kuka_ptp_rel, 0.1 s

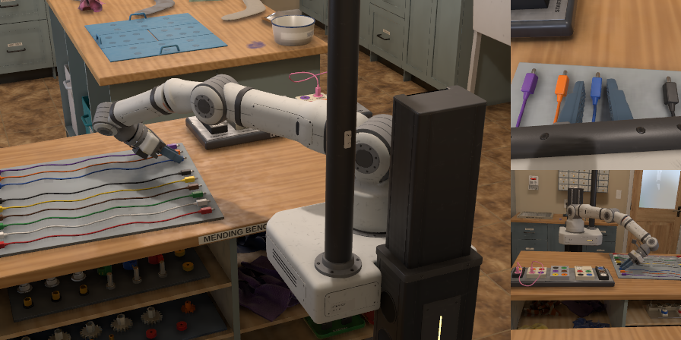R joints -35 81 34 -42 94 -52, 690 265 25, 7 -77 -64, -99 -10 0, 26. Torso joints 544. Base. Camera -1238 728 937, 85 -30 -44, -35 -94 -2

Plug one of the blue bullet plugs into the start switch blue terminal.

PTP_REL {A1 0.07, A2 0.04, A3 0.01, A4 -0.02, A5 -0.07, A6 -0.03}
